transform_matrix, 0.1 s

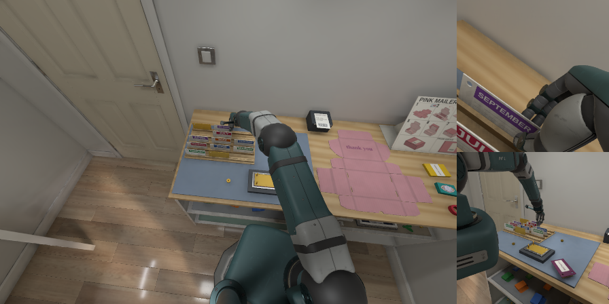R 625 495 69, -8 20 -98, 92 39 1, 16, tips 15 32 124, 21 62 125, 4 63 125. Base. Head 26 57. Camera 3 204 875, 48 24 -84, 44 -90 0
matrix: -0.386 0.919 -0.080 0.625 0.896 0.394 0.205 0.495 0.220 0.008 -0.976 0.069; gripper: 0.016; thumb: 0.015 0.032 0.124; index: 0.021 0.062 0.125; middle: 0.004 0.063 0.125
base: 0.000 0.000 0.000
head: 0.456 1.001

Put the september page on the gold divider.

matrix: -0.385 0.919 -0.079 0.625 0.896 0.393 0.205 0.495 0.219 0.008 -0.976 0.070; gripper: 0.008; thumb: 0.015 0.036 0.124; index: 0.021 0.057 0.125; middle: 0.004 0.058 0.125
head: 0.454 1.000
